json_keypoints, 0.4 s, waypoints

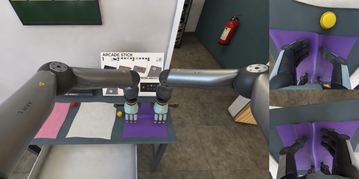R 572 -144 818, 1 0 -100, -100 1 -1, 42, tips 0 -29 145, 23 26 146, 0 30 146, -23 27 146. L 570 18 818, -1 0 -100, 100 -1 -1, 26, tips 0 23 143, 23 -20 146, 0 -21 146, -23 -22 146. Base. Head 0 45. Camera 138 -1 1491, 70 0 -71, 0 -100 0
{"right": {"points": [571.2, -144.3, 938.5, 602.7, -144.2, 818.6, 541.0, -143.5, 818.3], "thumb": [0.0, -29.4, 144.7], "index": [23.0, 26.4, 146.4], "middle": [0.0, 30.1, 146.3], "ring": [-23.0, 27.0, 146.5]}, "left": {"points": [571.3, 17.4, 937.9, 593.6, 17.8, 817.7, 547.2, 18.3, 818.1], "thumb": [0.0, 23.3, 143.0], "index": [23.0, -20.1, 145.6], "middle": [0.0, -20.8, 145.7], "ring": [-23.0, -21.7, 145.6]}, "base": [0.0, 0.0, 0.000], "head": [0.000, 0.785]}

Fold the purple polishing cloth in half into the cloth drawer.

{"right": {"points": [570.8, -145.4, 937.8, 601.6, -144.1, 818.1, 541.7, -143.7, 817.6], "thumb": [0.0, -29.0, 144.8], "index": [23.0, 29.5, 147.5], "middle": [0.0, 28.2, 146.3], "ring": [-23.0, 26.9, 146.4]}, "left": {"points": [570.9, 17.4, 936.9, 599.2, 17.6, 816.7, 540.9, 18.3, 817.1], "thumb": [0.0, 28.4, 145.1], "index": [23.0, -27.7, 146.4], "middle": [0.0, -27.7, 146.5], "ring": [-23.0, -27.4, 146.9]}, "base": [-0.2, 0.3, 0.000], "head": [-0.002, 0.784]}
